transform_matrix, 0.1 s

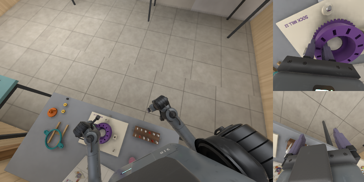R 254 -196 122, 0 0 -100, 0 -100 0, 94. L 302 285 69, 0 0 -100, -95 -33 0, 25. Base. Head -23 71. Camera 209 -21 854, 30 -13 -94, -40 -92 0
right matrix: 1.000 0.000 0.000 0.254 0.000 -1.000 0.000 -0.196 0.000 0.000 -1.000 0.122; gripper: 0.094
left matrix: 0.326 -0.945 -0.004 0.302 -0.945 -0.326 -0.001 0.285 -0.001 0.004 -1.000 0.069; gripper: 0.025
base: 0.000 0.000 0.000
head: -0.407 1.235

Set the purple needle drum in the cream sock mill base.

left matrix: 0.326 -0.945 -0.006 0.303 -0.945 -0.326 -0.001 0.285 -0.001 0.006 -1.000 0.055; gripper: 0.000
